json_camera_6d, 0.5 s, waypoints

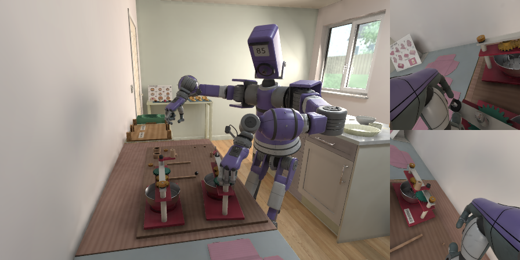R -101 -28 1073, 0 96 27, -75 18 -63, 19, tips 17 23 106, 17 70 108, 6 44 74, -10 40 66. L 112 187 752, -5 95 32, 57 -23 78, 19, tips 16 -23 107, 17 -71 108, 6 -44 74, -10 -40 66. Base. Camera 542, 0 -96 -28
{"right": {"position": [-0.101, -0.028, 1.073], "rotation": [0.657, 0.203, -0.726, -0.754, 0.179, -0.632], "gripper": 0.019, "thumb": [0.017, 0.023, 0.106], "index": [0.017, 0.070, 0.108], "middle": [0.006, 0.044, 0.074], "ring": [-0.010, 0.040, 0.066]}, "left": {"position": [0.112, 0.187, 0.752], "rotation": [-0.817, -0.226, 0.531, 0.574, -0.232, 0.785], "gripper": 0.019, "thumb": [0.016, -0.023, 0.107], "index": [0.017, -0.071, 0.108], "middle": [0.006, -0.044, 0.074], "ring": [-0.010, -0.040, 0.066]}, "base": [0.000, 0.000, 0.000]}

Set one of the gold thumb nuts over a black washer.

{"right": {"position": [-0.101, -0.028, 1.073], "rotation": [0.657, 0.203, -0.726, -0.754, 0.179, -0.632], "gripper": 0.020, "thumb": [0.016, 0.023, 0.106], "index": [0.017, 0.070, 0.108], "middle": [0.006, 0.043, 0.074], "ring": [-0.010, 0.040, 0.065]}, "left": {"position": [0.112, 0.143, 0.739], "rotation": [-0.817, -0.226, 0.531, 0.574, -0.232, 0.785], "gripper": 0.019, "thumb": [0.017, -0.023, 0.107], "index": [0.017, -0.071, 0.108], "middle": [0.006, -0.044, 0.073], "ring": [-0.010, -0.040, 0.066]}, "base": [0.000, 0.000, 0.000]}
